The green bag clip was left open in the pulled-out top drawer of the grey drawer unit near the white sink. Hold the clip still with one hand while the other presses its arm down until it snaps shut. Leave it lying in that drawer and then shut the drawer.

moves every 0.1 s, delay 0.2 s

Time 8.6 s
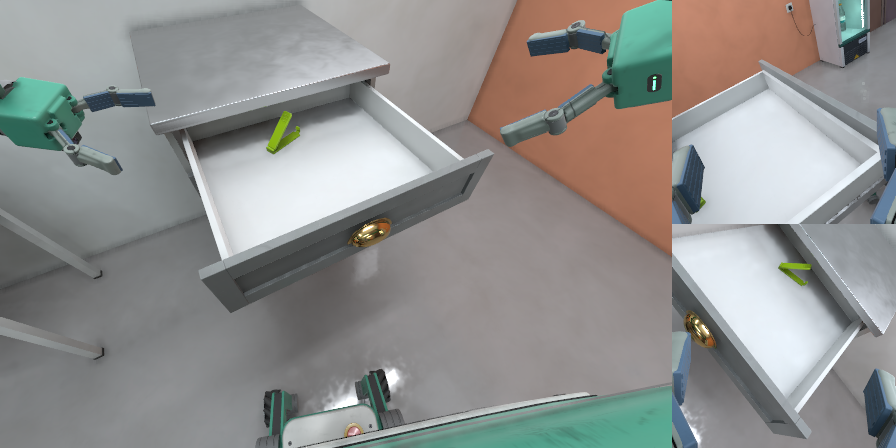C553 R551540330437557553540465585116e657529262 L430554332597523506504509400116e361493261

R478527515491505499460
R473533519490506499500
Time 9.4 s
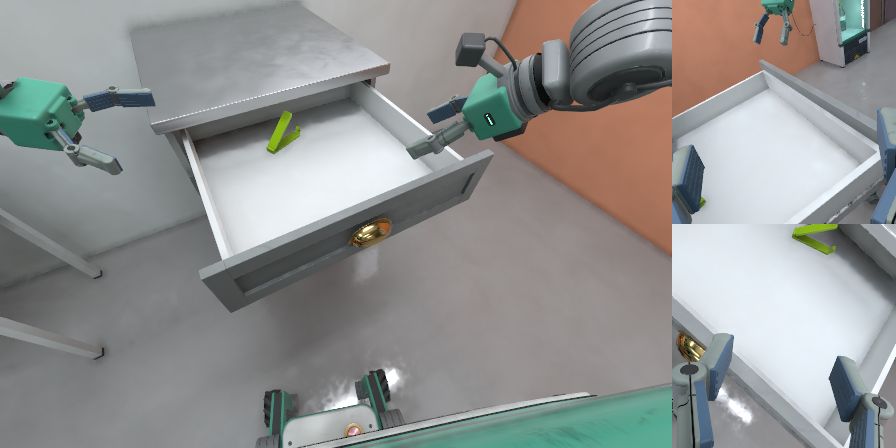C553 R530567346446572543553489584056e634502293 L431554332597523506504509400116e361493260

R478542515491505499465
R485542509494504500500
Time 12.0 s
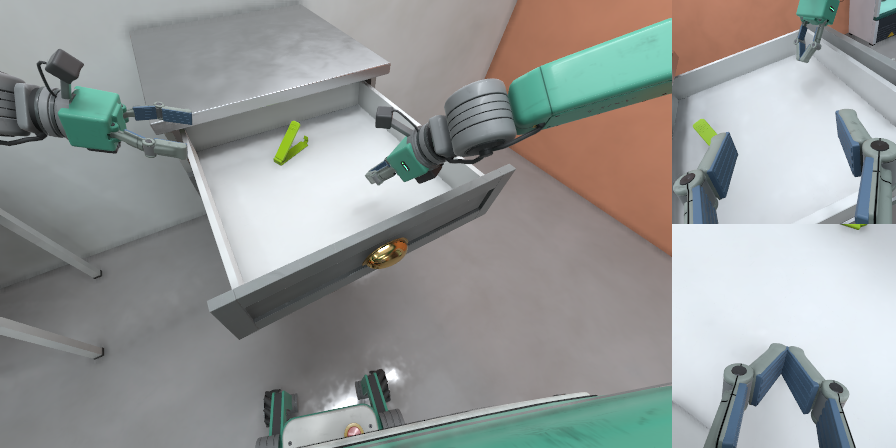C553 R513590354449578538557497582000e613509313 L440566347589539525527501404076e370492270

R466485535503498500500 L519524532493483510500
R467486535503498500500 L519524531494483511500
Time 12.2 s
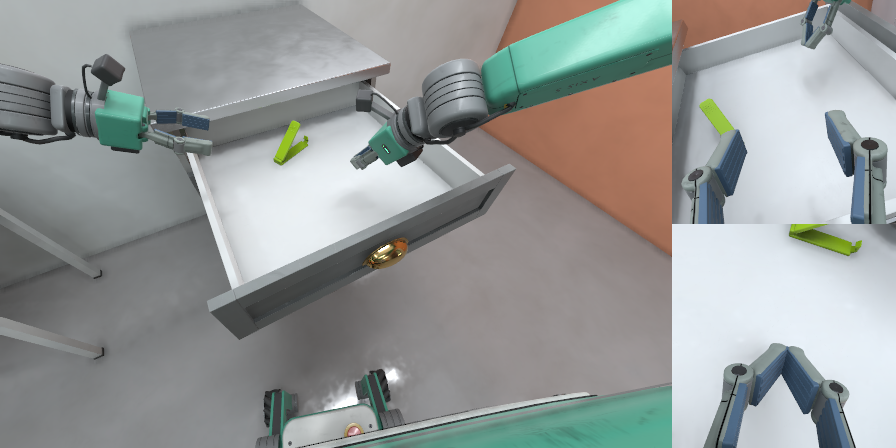C553 R505587361449577538555496583000e605507317 L444571354583546533538498407050e376492275

R467487535503498501500 L518524531494484511500
R466488535503498501500 L517526531493484510500
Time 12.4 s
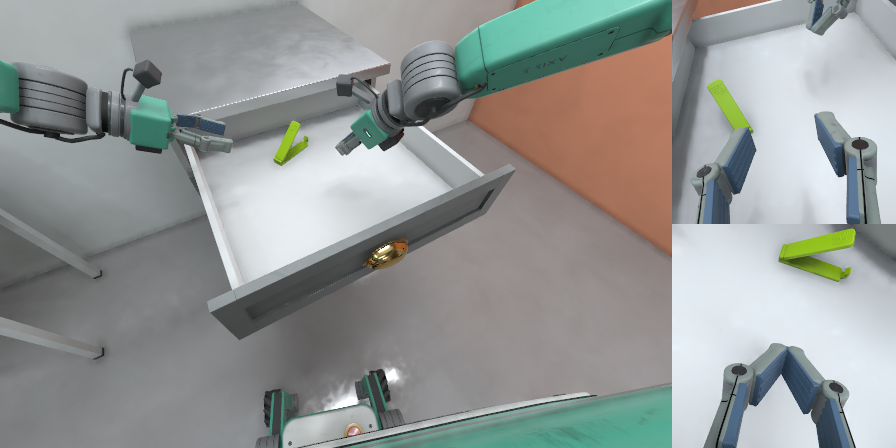C553 R498585369448576539554494584000e597505319 L448577361575554539549496413049e382492280

R466491535503498500500 L517526531493483510500
R466493535504497500500 L516527530494483510500
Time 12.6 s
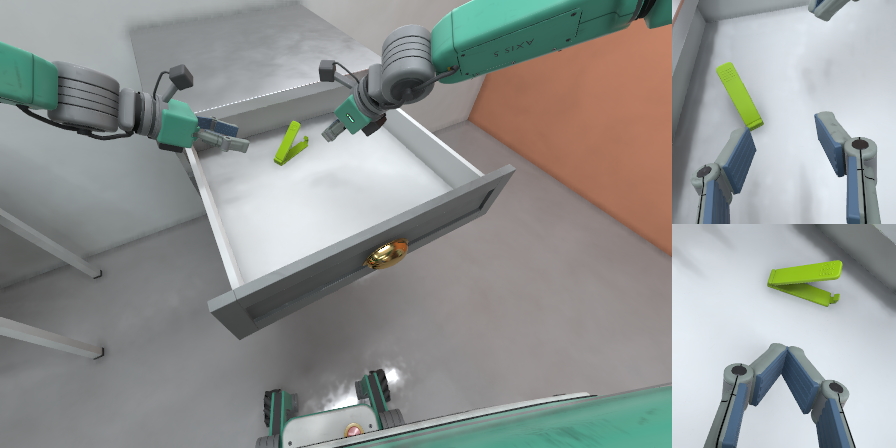C553 R491583376447576539553493585000e589505321 L451583368566561544558496419049e390492285

R469498533 L513526528494484510500
R473503530503498501500 L510526525494486509500
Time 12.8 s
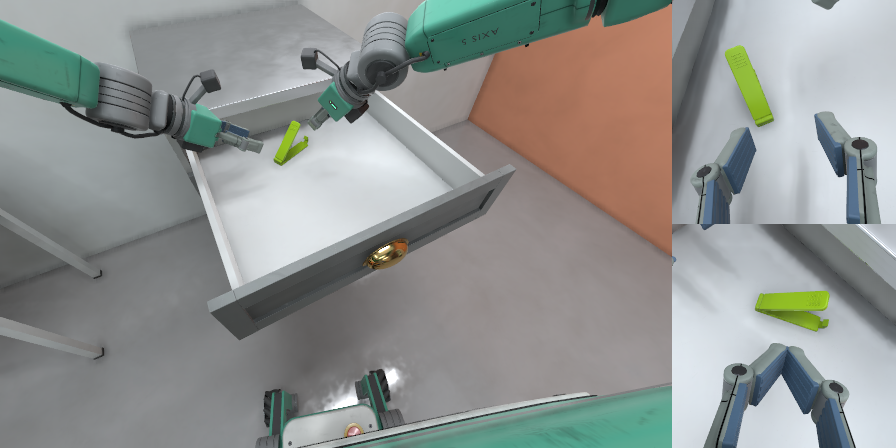C553 R485582382447575539552492585000e585506323 L454587372558566547565496425049e395493288

R480507523 L507520520496489507500
R487508515502499500500 L504514513498491505500
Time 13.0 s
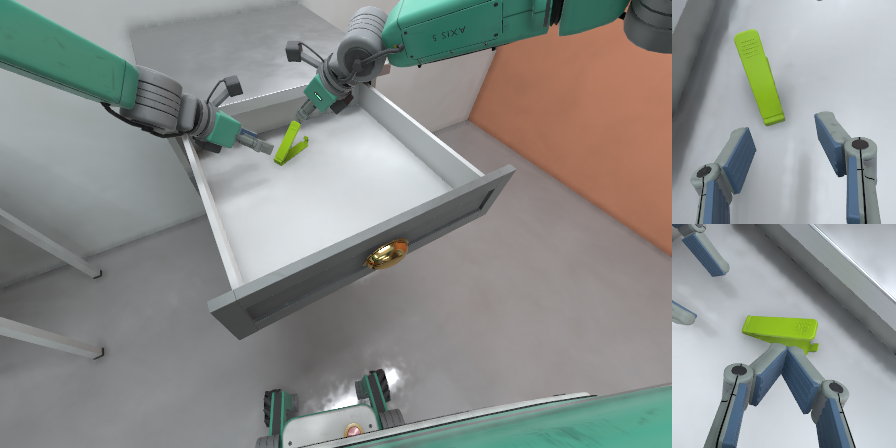C553 R479582389446574540550490586000e578511325 L456593378548572550573497432049e406494292

R493504506 L500506506499495503500
L499501501
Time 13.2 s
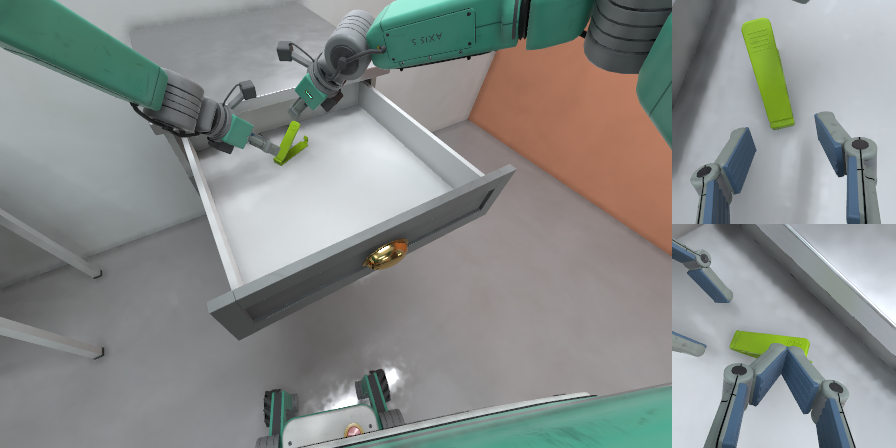C553 R474583394445574540549490586000e572516326 L457598382541576551578499438049e417496295

hold
hold
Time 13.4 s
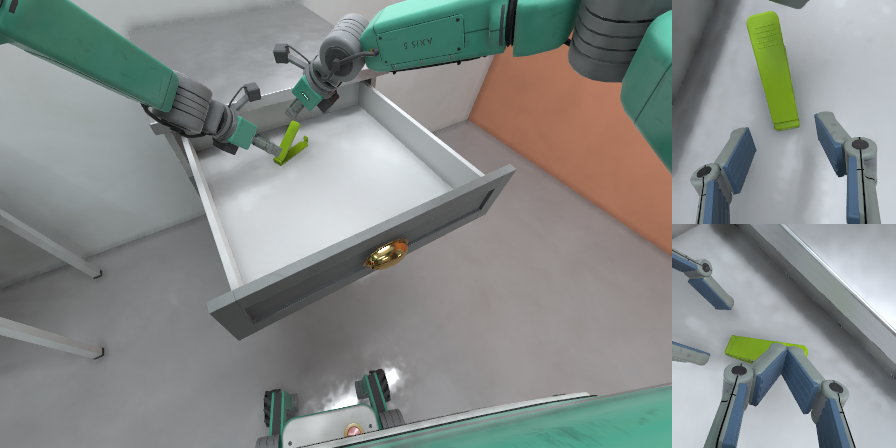C553 R473584395445574540549489587000e570518327 L457599383539577551580500440049e422497296

hold
hold
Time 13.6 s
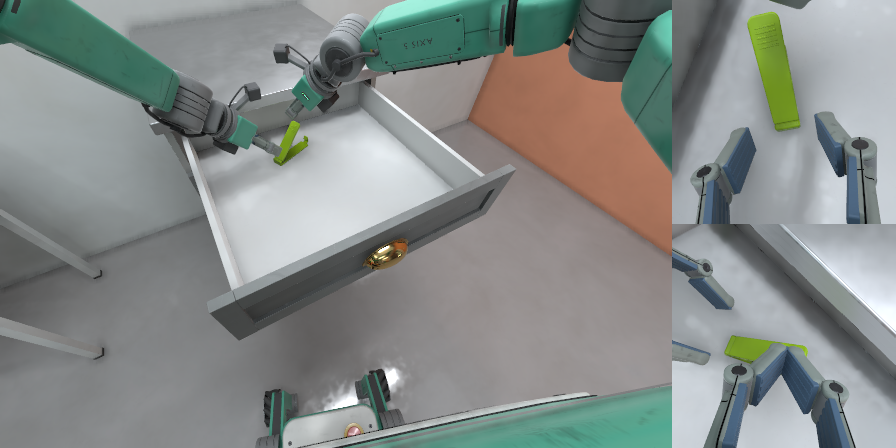C553 R473584395446573540549489587000e570518327 L458599383539577551580500440049e422497296

R501498498 L500498497
R501497497 L500497497
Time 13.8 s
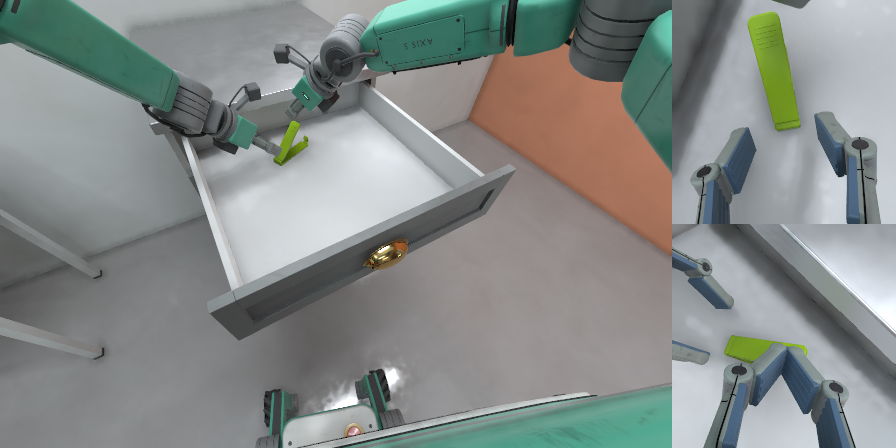C553 R473584395446573540549489587000e570518327 L458599383539577551580500440049e422497296

hold
hold
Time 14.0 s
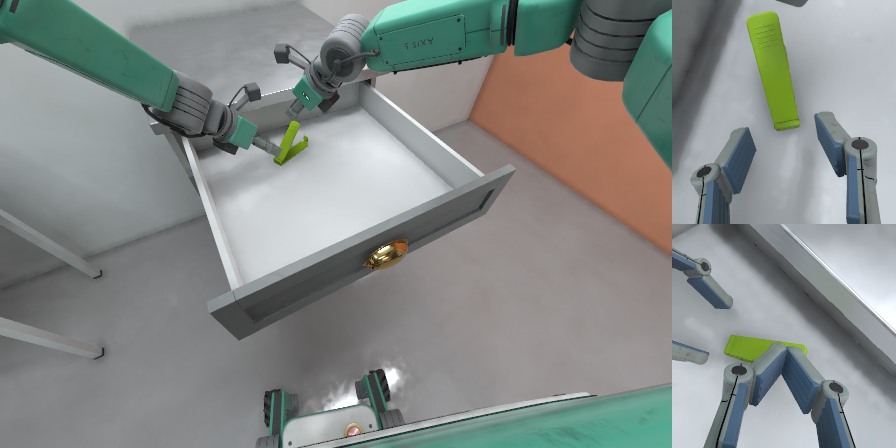C553 R474584395446573541549488586000e570518327 L458599383539577551580500440049e421497296

hold
R497504501 L501506501
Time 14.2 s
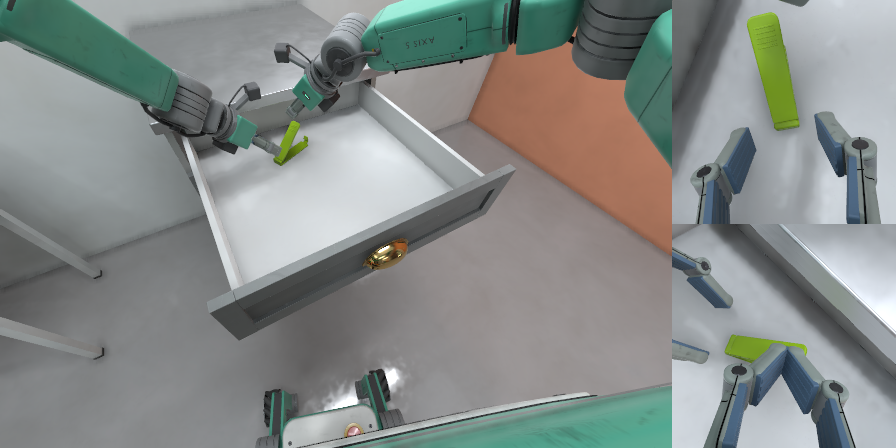C553 R474584395446573541549488586000e570518327 L458598383539577551580500440049e421497296

R495508503501500500500 L503514503
R494512505 L504520505
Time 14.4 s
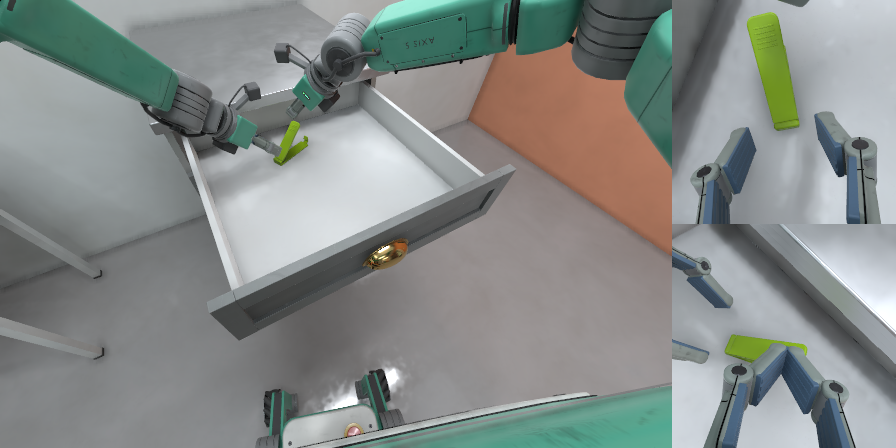C553 R474584395446573541549488586000e570518327 L458599383539577551580500440049e421497296

R494513505 L504520505
R494512503 L504518504
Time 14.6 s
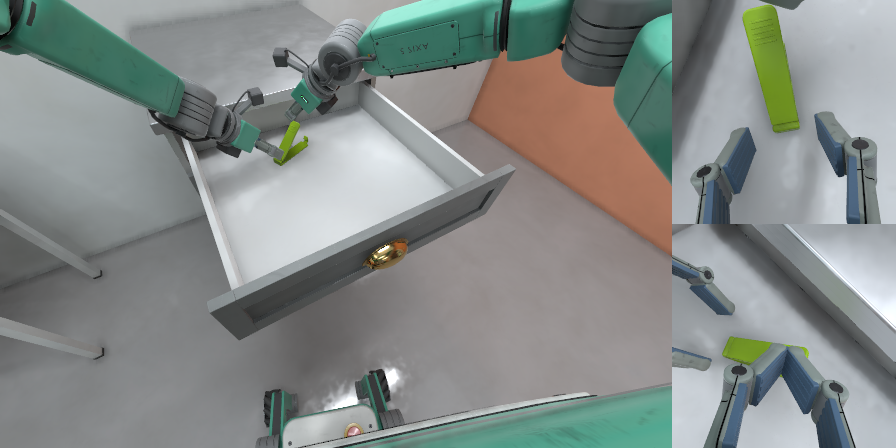C553 R472587396446573541549488586000e568521327 L459604385539577551580500440049e422502298

R494509502 L504515503
R495507502 L503512502
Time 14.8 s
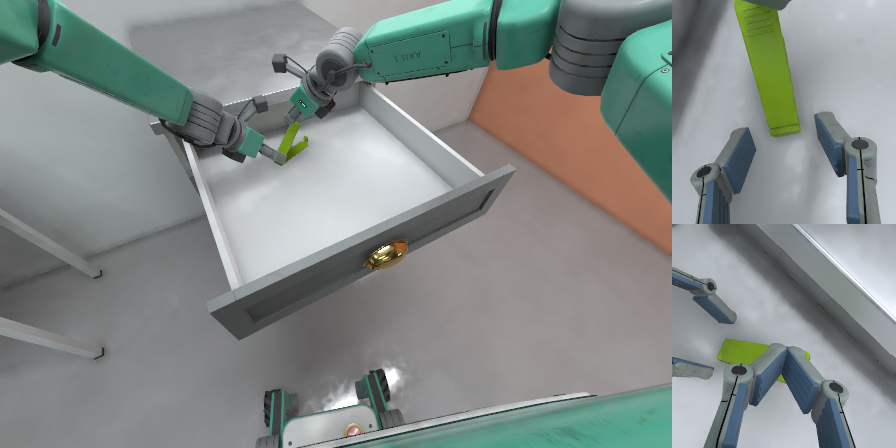C553 R471591397446573541549488586000e566523328 L460608386539577551580500440050e422506300

R496505502 L502509501
L501504501
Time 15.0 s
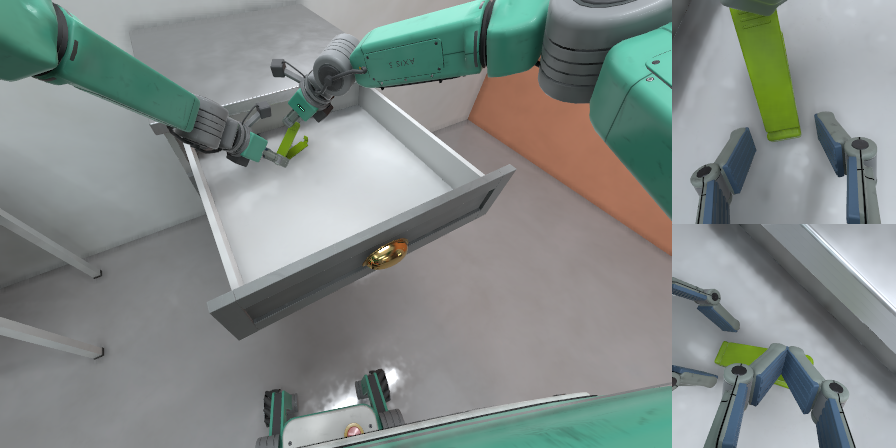C553 R470592398446573541549488586000e564525328 L460611387539577551580500440049e423509301

L501501499
hold
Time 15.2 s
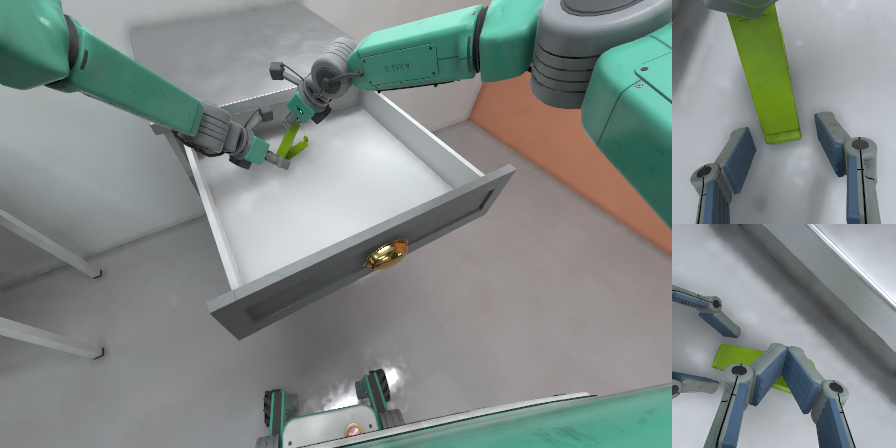C553 R469594399446573541549488586000e564526328 L461612387539577551580500440049e423510301

hold
L500499498500501500475
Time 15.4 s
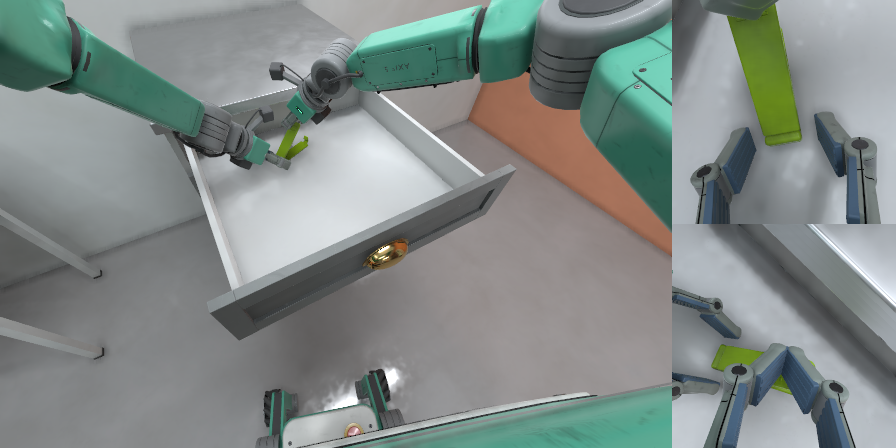C553 R469593399446573541549488586000e564526328 L461612387539577551580500440049e423510301

hold
L500499499500500500500
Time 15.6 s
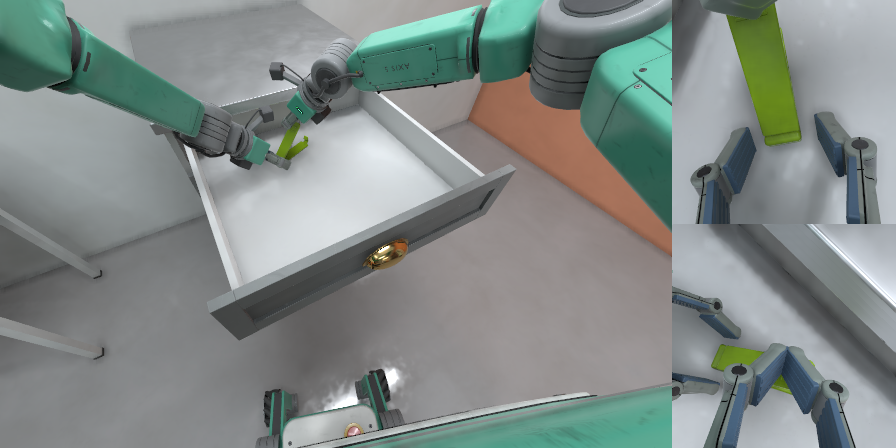C553 R469593399446573541549488586000e564526328 L461612387539577551580500439049e423510301

hold
hold
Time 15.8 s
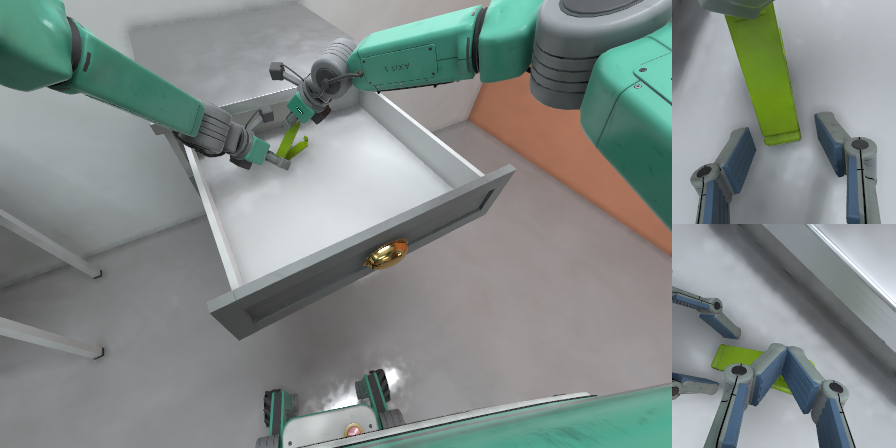C553 R469593399446573541549488586000e564526328 L461612387539577551579500439049e423510301

L500500498
hold
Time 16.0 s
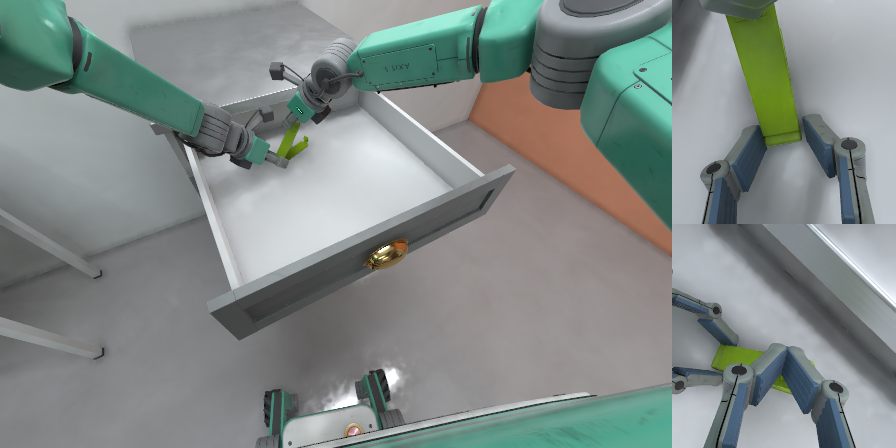C553 R469593399446573541549488586000e564526328 L461612387539577551580500439029e423510301

hold
R502504502 L500500498500500500494
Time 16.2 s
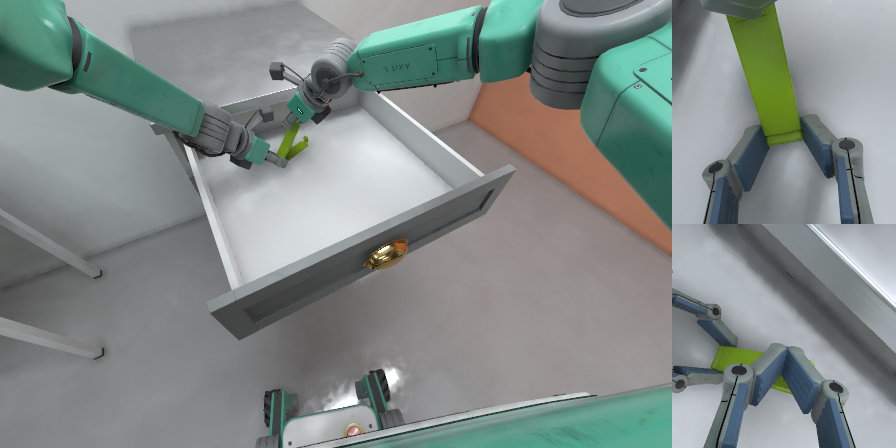C553 R469593399446573541549488586000e564526328 L461612387539577551580500439029e423510301

R504509505
R506514507
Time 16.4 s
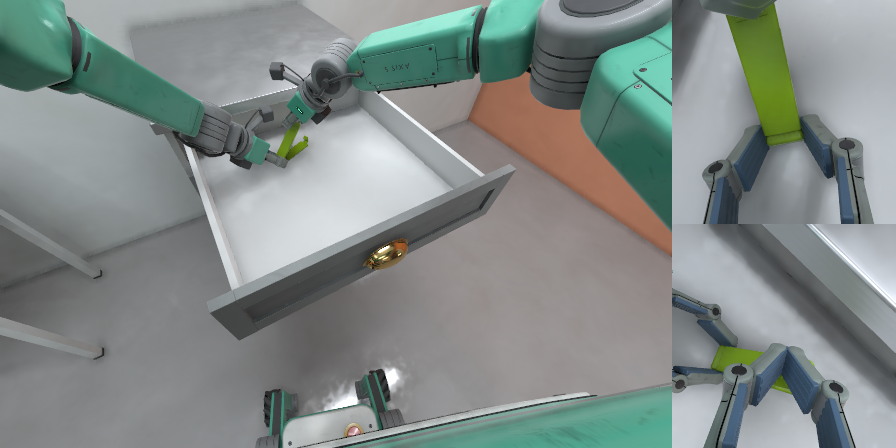C553 R469593399446573541549488586000e564526328 L461612387539577551580500439029e423510301

R506515507
R506517507
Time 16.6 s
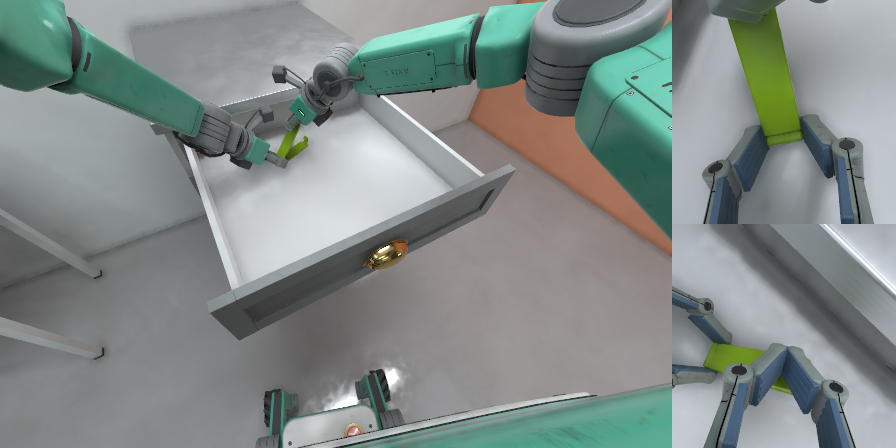C553 R470596401446573541549488586000e563528328 L461612387539577551580500440029e423510301

R505517506
R504515505
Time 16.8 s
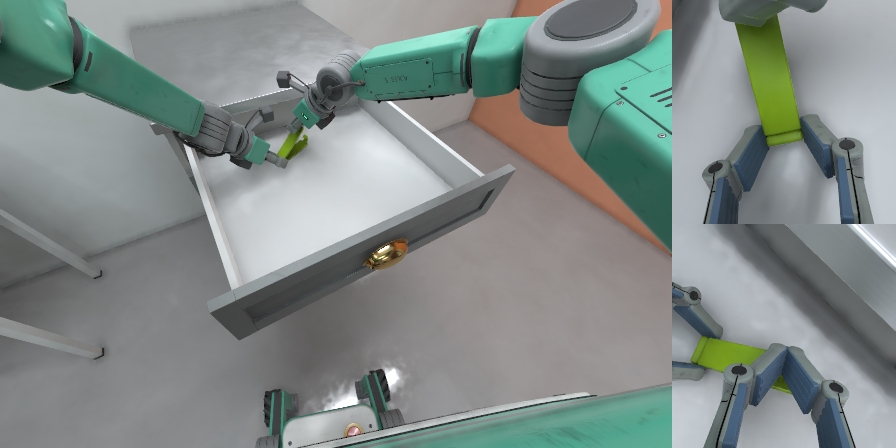C553 R471600402446573541549488586000e563532329 L461612387539577551580500440029e423510301

R504513504
R503511503
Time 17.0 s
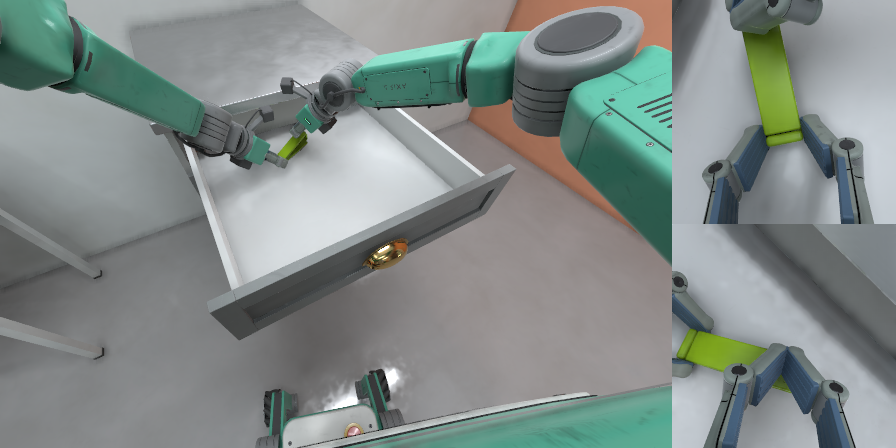C553 R473604404445573541549488586000e563537329 L461612387539577551580500440029e424510301

R503509503
R502508501
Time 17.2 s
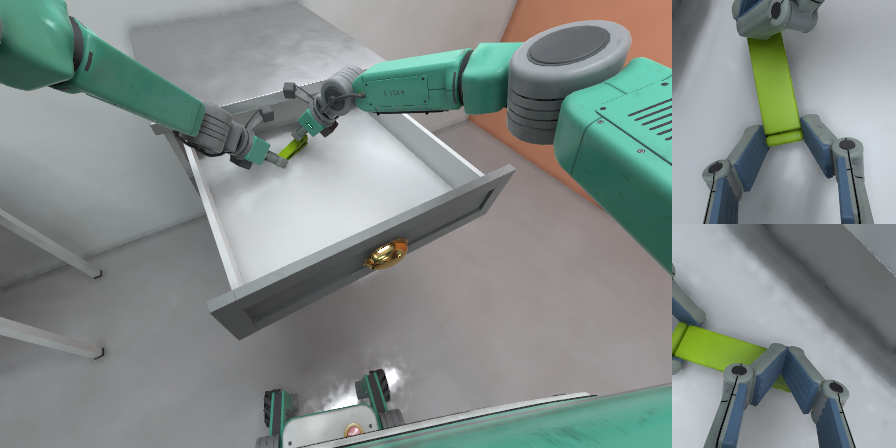C553 R473607405445573541549488586000e562539329 L461612387539577551580500440029e424510301

R502510501
R502511501
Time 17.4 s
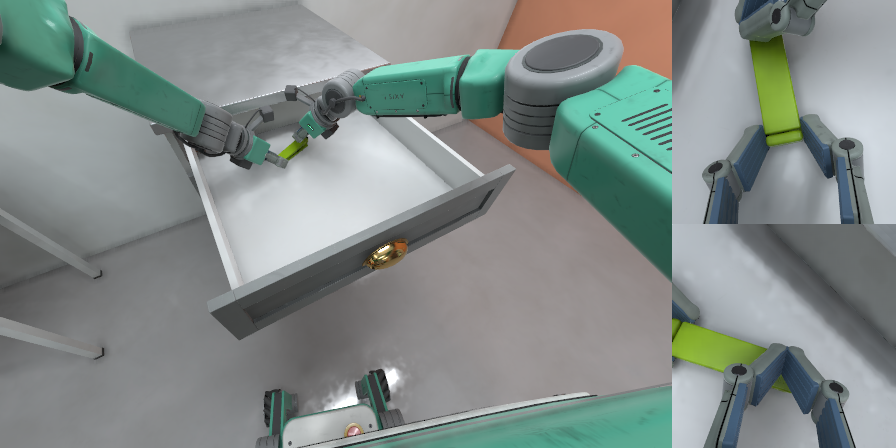C553 R473608406445573541549488586000e562541329 L461612388539577551580500440029e424510302

R500510500
hold
